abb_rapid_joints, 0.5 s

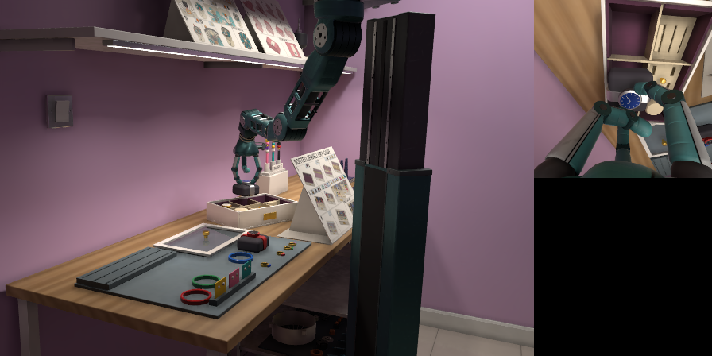R joints 82 35 64 -11 -61 -163, 137 -554 143, 1 1 -100, 13 99 1, 40, tips 0 30 107, 24 14 154, -24 14 154. Torso joints 771. Base. Camera 783 1263 489, -37 -91 -17, -93 37 2
MoveAbsJ [82.4,35.3,64.1,-10.6,-61.4,-162.8], vmax, fine, tool0;
g_MoveTo 40.2;
Set_thumb [0.0,29.5,106.7];
Set_index [23.9,13.8,154.0];
Set_middle [-24.2,14.0,153.9];
Set_torso [771.2];
Set_base [0.0,0.0,0.0];

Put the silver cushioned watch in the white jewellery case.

MoveAbsJ [82.3,35.5,60.4,-11.1,-57.6,-161.5], vmax, fine, tool0;
g_MoveTo 25.2;
Set_index [5.3,3.0,145.3];
Set_middle [-5.7,3.3,145.2];
